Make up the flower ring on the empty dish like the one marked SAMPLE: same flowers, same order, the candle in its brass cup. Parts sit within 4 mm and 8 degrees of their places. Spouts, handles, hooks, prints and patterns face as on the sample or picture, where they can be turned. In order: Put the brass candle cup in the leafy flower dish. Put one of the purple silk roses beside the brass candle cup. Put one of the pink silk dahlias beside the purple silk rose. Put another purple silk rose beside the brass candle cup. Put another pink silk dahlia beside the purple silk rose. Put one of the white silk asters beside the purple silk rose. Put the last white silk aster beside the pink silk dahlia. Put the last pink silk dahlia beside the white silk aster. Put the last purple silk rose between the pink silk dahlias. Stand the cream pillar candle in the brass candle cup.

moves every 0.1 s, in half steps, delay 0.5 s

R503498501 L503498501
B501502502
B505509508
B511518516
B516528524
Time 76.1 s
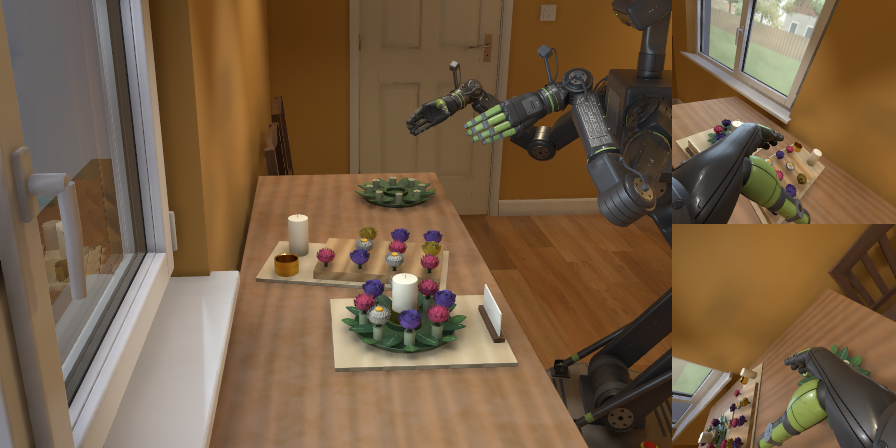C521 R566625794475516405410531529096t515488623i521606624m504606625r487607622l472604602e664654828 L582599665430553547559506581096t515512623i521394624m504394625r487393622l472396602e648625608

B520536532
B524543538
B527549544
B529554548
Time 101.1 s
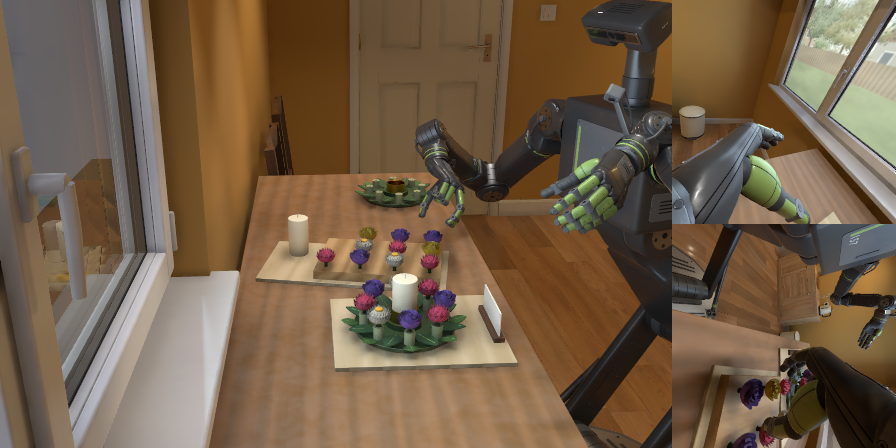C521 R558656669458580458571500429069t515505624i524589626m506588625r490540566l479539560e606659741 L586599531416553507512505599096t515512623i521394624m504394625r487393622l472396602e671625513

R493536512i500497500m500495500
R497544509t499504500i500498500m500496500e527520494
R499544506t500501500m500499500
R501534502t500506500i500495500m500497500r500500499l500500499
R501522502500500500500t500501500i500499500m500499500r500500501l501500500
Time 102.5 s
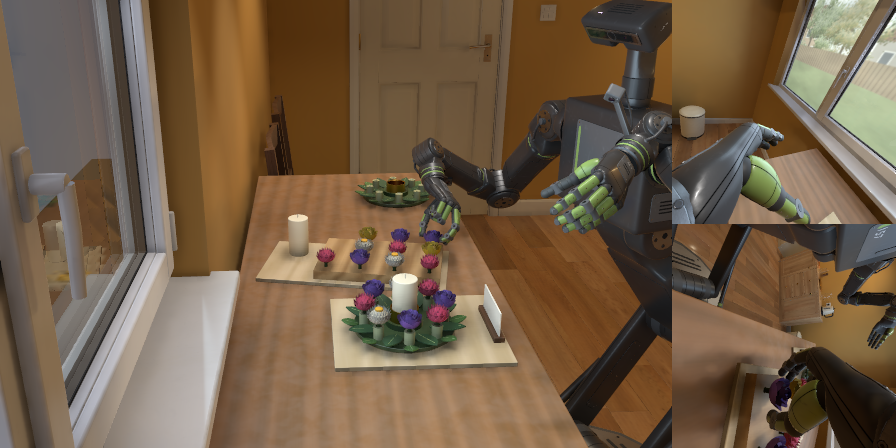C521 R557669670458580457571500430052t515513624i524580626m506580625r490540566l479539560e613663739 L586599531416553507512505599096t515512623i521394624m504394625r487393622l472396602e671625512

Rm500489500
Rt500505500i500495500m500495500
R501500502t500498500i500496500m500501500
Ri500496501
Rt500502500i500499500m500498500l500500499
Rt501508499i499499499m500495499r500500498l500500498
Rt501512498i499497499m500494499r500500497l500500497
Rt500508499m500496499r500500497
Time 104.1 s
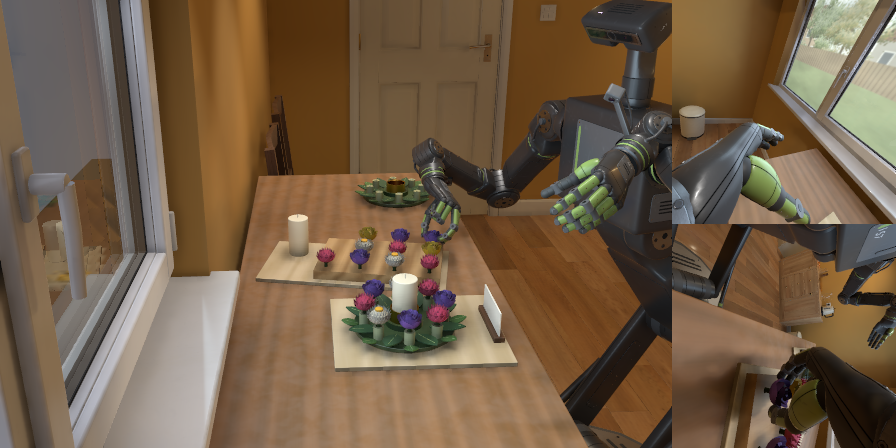C521 R557669671458580457571500430037t515520624i524571625m506573625r490540561l479539555e613663740 L586599531416553507512505599096t515512623i521394624m504394625r487393622l472396602e671625512

R499458506500502500500i499496499r499501498l500501499
R499450517500506500500l500501499
R498450537500512500500
R496456563500516500500t501510498r500502499l500501499
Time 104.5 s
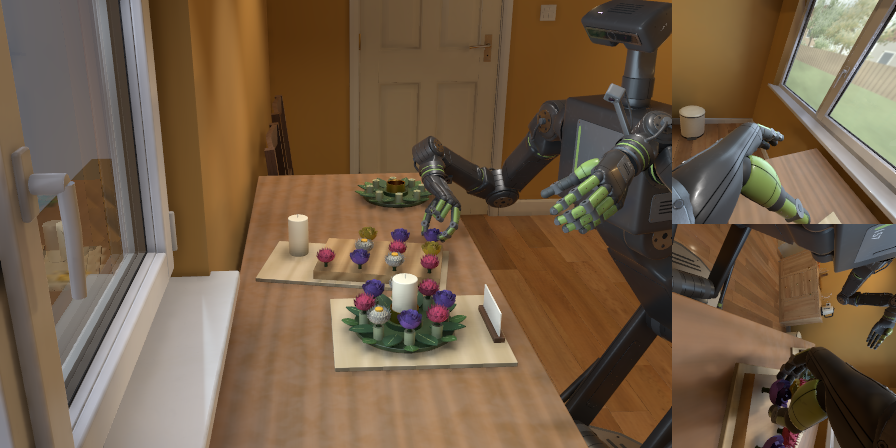C521 R557666671458580457571500430035t515521624i524570625m506572626r490541558l479540553e611662740 L586599531416553507512505599096t515512623i521394624m504394625r487393622l472396602e671625512

R493468584500520500500t501511498i500496500m500494499
R490478598500524500500t501512498
R488484606500528500500t501511498i500495499e550482536
R488490606500528500500e549484530
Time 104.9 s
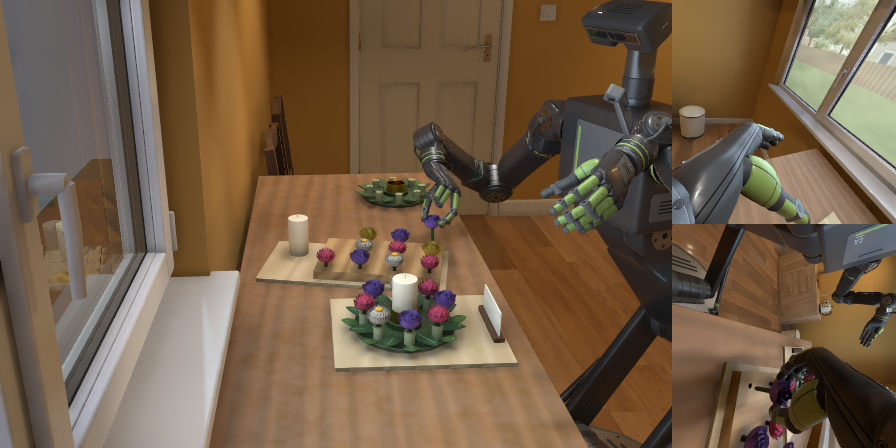C521 R556656674456580460568500427034t515522624i523570625m506571625r490541556l478541551e609658743 L586599530416553507512505599096t515512623i521394624m504394625r487393622l472396602e671625512

R489494608500528500500t501508498i499496499m499495498e546486522
R489498608500528500500t501507499i499498500e545482525
R487500607502528499500e536484519
R487500607503528501500t500508499i500497499e530484516
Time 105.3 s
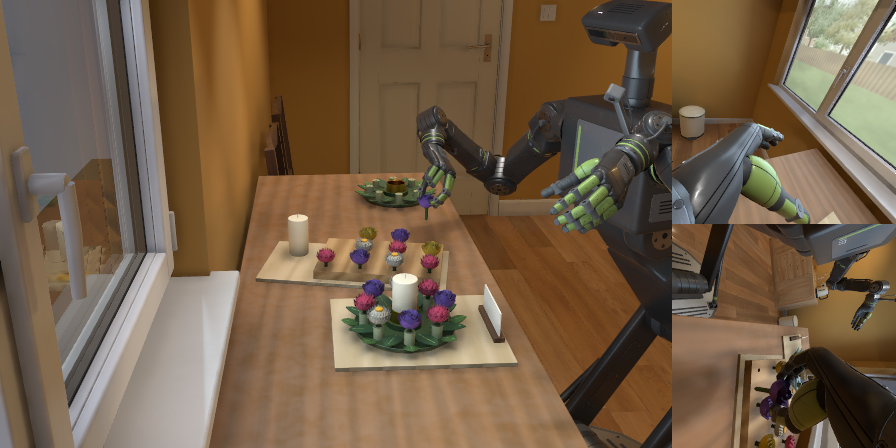C521 R554651695450580467554499416033t515523624i524570625m507571625r490543556l478542551e617655750 L586599531416553507512505599096t515512623i521394624m504394625r487393622l472396602e671625512

R487500607503528501500m500496499e530478521
R488502609502528499500e524480518
R487502607500528500500e512486511
R487504607501528502500
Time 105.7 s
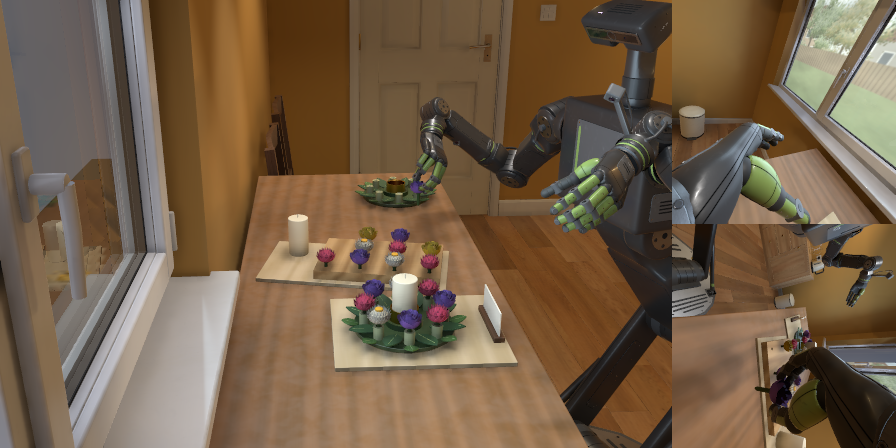C521 R551650718444580477536499407033t515522624i523570625m506570625r490543556l478542551e626652754 L586599531416553507512505599096t515512623i521394624m504394625r487393622l472396602e671625512

R488508601503526501500
R489512593502524499500
R491518580502522499500
R491524566502518499500
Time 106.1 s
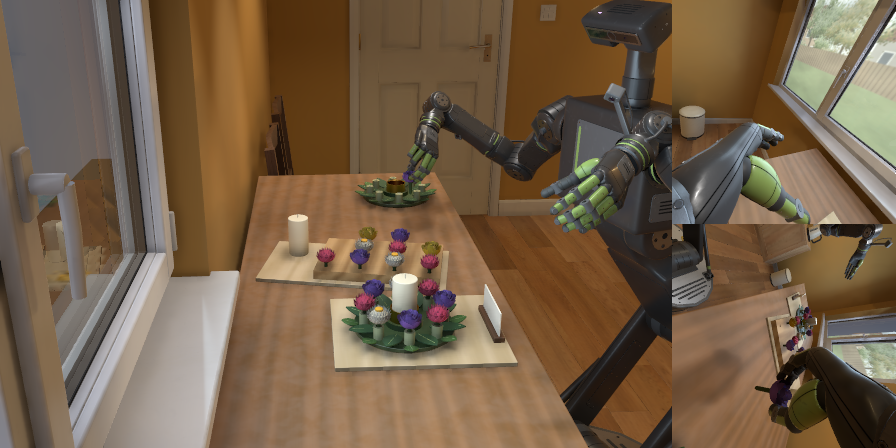C521 R548651742441580489516499401033t515522624i524569625m506570625r490543556l478542551e631648758 L586599531416553507512506599096t515512623i521394624m504394625r487393622l472396602e671625512

R493526548503514501500
R496526527503510501500
R499520510
R501510502500502500500
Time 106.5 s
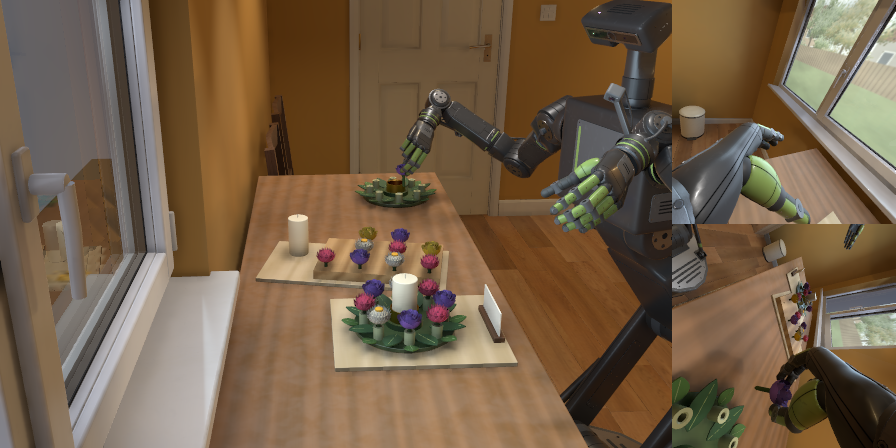C521 R546654763440580500499499400033t515522624i524569625m506570625r490543556l478542551e631646759 L586599531416553507512506599096t515512623i521394624m504394625r487393622l472396602e671625512

hold
hold
hold
hold
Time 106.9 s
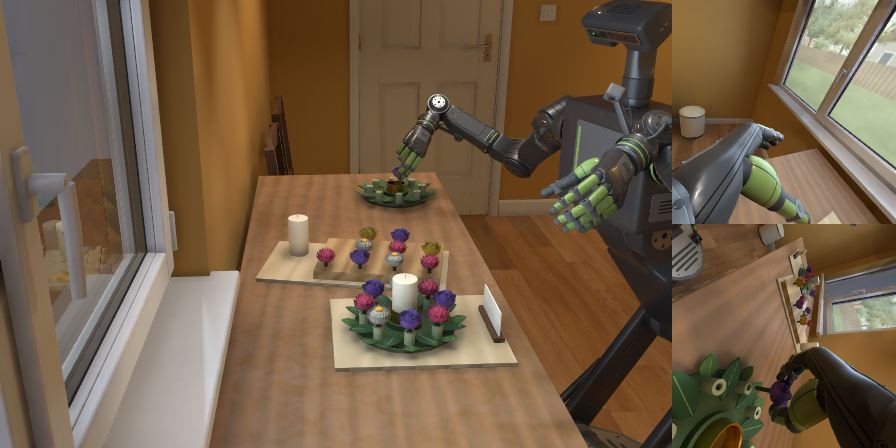C521 R545659770440580505492500400033t515522624i524569625m506570625r490543556l478542551e631647759 L586599531416553507512506599096t515512623i521394624m504394625r487393622l472396602e671625512

R501498497
R499498496
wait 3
R499500498504500502500
R496502498507500503500
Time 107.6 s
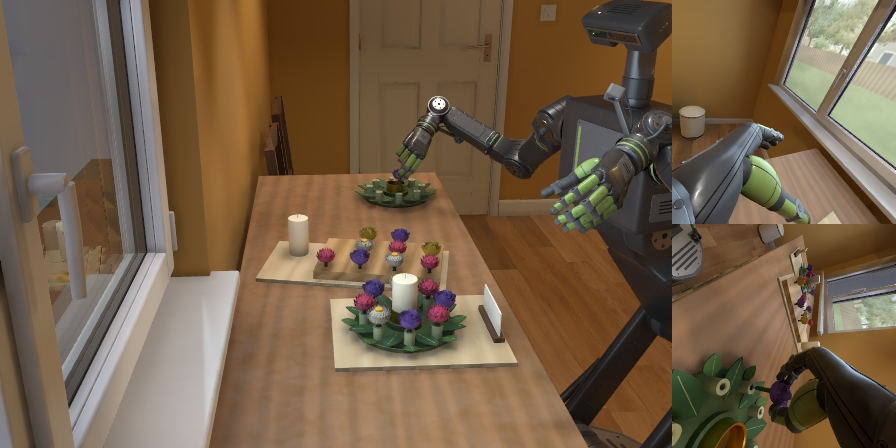C521 R545660770440580505491499400033t515522624i524569625m506570625r490543556l478542551e631647758 L586599531416553507512506599096t515512623i521394624m504394625r487393622l472396602e671625512

R498506497506500501500
R499512498
R502518499
R502522499
R499522498
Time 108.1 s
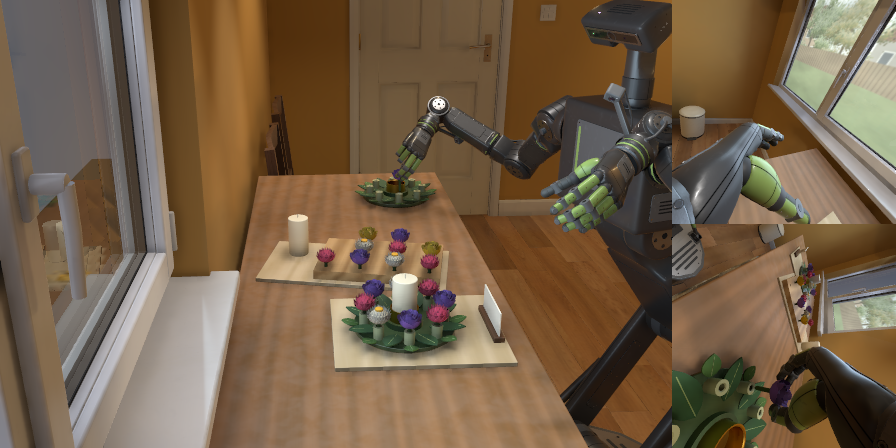C521 R545660770440580506491501400033t515522624i524569625m506570625r490543556l478542551e631648758 L586599531416553507512506599096t515512623i521394624m504394625r487393622l472396602e671625512

R499520498t499508498i500498500
R502514499
R502510499
hold
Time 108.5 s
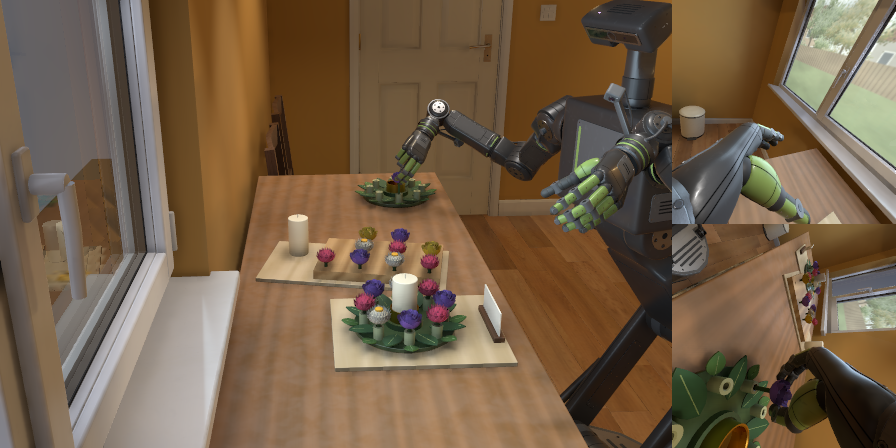C521 R544663770440579508491503400033t515522624i524569625m506570625r490543556l478542551e632649757 L586599531416553507512506599096t515512623i521394624m504394625r487393622l472396602e671625512

Rt500509499m500495499
Rt500510498i499496499m500494498
hold
Rt500507499i500497500m500495499
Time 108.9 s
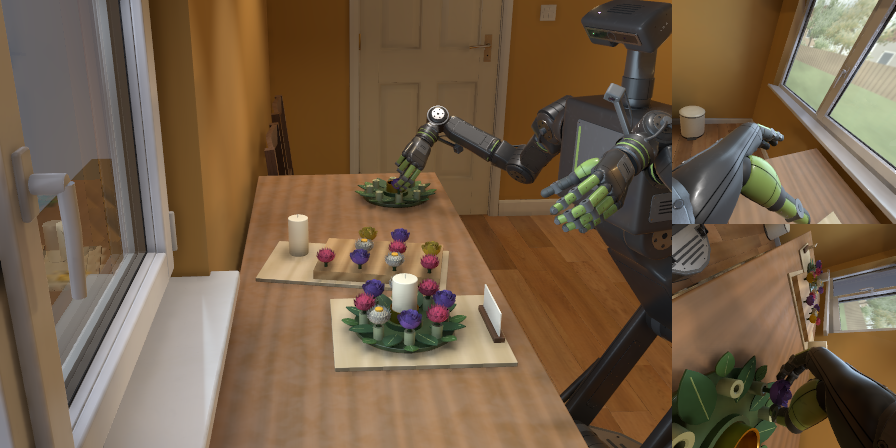C521 R544668770439579508491503400033t514522624i524570625m506571625r490543556l478542551e633651756 L586599531416553507512506599096t515512623i521394624m504394625r487393622l472396602e671625512

Rt500502500i500499500m500499500
Rt500499500i500502500m500501500
Rt500497500i500504500m500504500
Rt500495500i500506500m500505500
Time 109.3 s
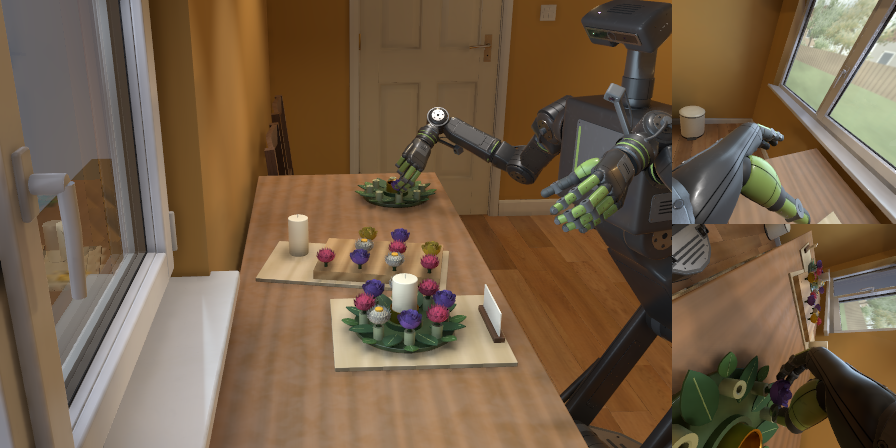C521 R544668770440579508491503400032t514523624i524569625m506571625r490543556l478542551e633651756 L586599531416553507512506599096t515512623i521394624m504394625r487393622l472396602e671625512

Rt501491500i500509500m500509500r500498504l500499504
Rt501494500m500506500l500499503
Rr500498507l501498506
Rr500500504l500499503
